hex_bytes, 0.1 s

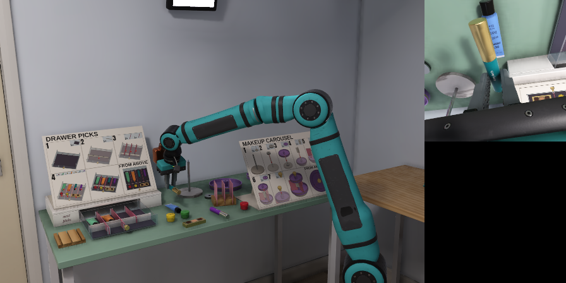R -188 516 1634, -12 95 30, -85 5 -52, 18. Base. Camera 618, 0 20 98, 100 2 0

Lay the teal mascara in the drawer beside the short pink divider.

7F89227F87DF7FB82FDC8800800800
